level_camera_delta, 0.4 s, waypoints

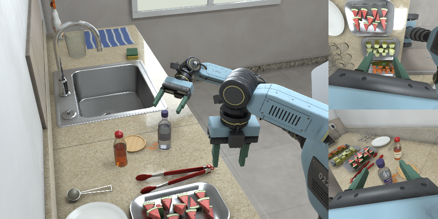R 10 723 1109, -45 38 -81, -88 0 48, 88. L 160 592 662, 0 100 0, 100 0 6, 55. Camera 1841, 0 55 83, 100 0 0

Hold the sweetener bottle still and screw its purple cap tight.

R504543507488470507503 L500500500
